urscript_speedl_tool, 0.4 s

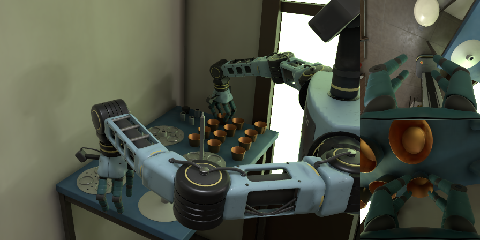R 185 791 1622, 10 99 10, -71 0 70, 31, tips 19 -24 130, 19 24 131, -19 25 131, -19 -25 130. L -150 623 823, 0 100 0, 19 0 98, 49, tips 19 33 131, 19 -32 131, -19 -32 131, -19 32 131. Base. Camera 825, 0 45 89, 100 0 0

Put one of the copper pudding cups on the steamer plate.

speedl(in_tool([-0.007, -0.001, -0.078, 0.00, 0.00, 0.02]), a=5) # right
rq_move(218) # right
set_thumb([0.000, 0.000, 0.000]) # right
set_index([0.000, 0.000, 0.000]) # right
set_middle([0.000, 0.002, 0.002]) # right
set_ring([0.000, 0.000, 0.000]) # right
speedl(in_tool([0.000, 0.000, 0.000, 0.00, 0.00, 0.00]), a=5) # left
rq_move(144) # left
set_thumb([0.000, 0.000, 0.000]) # left
set_index([0.000, 0.000, 0.000]) # left
set_middle([0.000, 0.000, 0.000]) # left
set_ring([0.000, 0.000, 0.000]) # left
set_base([0.000, 0.000, 0.000])
